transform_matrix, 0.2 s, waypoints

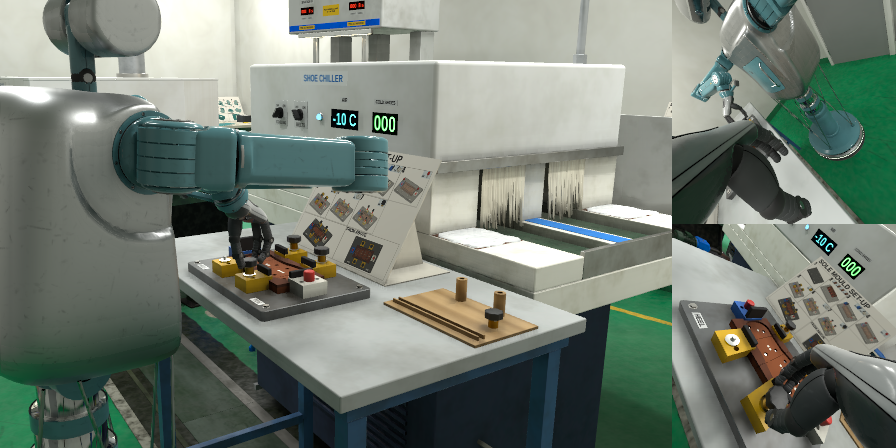R 362 -60 84, 0 0 -100, 100 10 0, 33, tips 13 23 124, 24 71 125, 6 71 125. L 419 423 152, 0 0 -100, 43 90 0, 64, tips 15 -7 124, 21 -87 126, 4 -86 125. Base. Camera -454 -997 442, 74 64 -23, 66 -75 1
right matrix: -0.096 0.995 -0.002 0.362 0.995 0.096 0.004 -0.060 0.005 -0.002 -1.000 0.084; gripper: 0.033; thumb: 0.013 0.023 0.124; index: 0.024 0.071 0.125; middle: 0.006 0.071 0.125
left matrix: -0.903 0.430 -0.004 0.419 0.430 0.903 0.002 0.423 0.004 0.000 -1.000 0.152; gripper: 0.064; thumb: 0.015 -0.007 0.124; index: 0.021 -0.087 0.126; middle: 0.004 -0.086 0.125
base: 0.000 0.000 0.000

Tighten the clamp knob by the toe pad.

right matrix: -0.097 0.995 -0.003 0.362 0.995 0.097 0.000 -0.060 0.000 -0.003 -1.000 0.083; gripper: 0.039; thumb: 0.014 0.020 0.124; index: 0.024 0.073 0.125; middle: 0.006 0.073 0.125
left matrix: -0.905 0.426 -0.002 0.419 0.426 0.905 0.002 0.423 0.003 0.001 -1.000 0.152; gripper: 0.065
base: 0.000 0.001 0.000
